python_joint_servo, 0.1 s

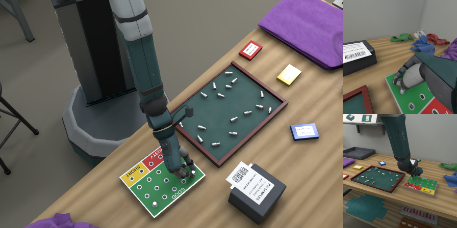R joints -4 84 76 -30 49, 726 82 40, 33 48 -82, 84 -55 1, 2, tips 15 34 125, 16 57 126, 7 45 66. Torso joints 840. Camera 1164 -145 1133, -50 19 -84, 38 93 -1
arm.servo_j([-0.069, 1.469, 1.320, -0.519, 0.858])
arm.gripper.move(0.002)
arm.move_thumb(0.015, 0.034, 0.125)
arm.move_index(0.016, 0.057, 0.126)
arm.move_middle(0.007, 0.045, 0.066)
torso.move(0.840)

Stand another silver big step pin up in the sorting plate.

arm.servo_j([-0.068, 1.478, 1.308, -0.515, 0.858])
arm.gripper.move(0.000)
arm.move_thumb(0.016, 0.034, 0.125)
arm.move_index(0.016, 0.056, 0.126)
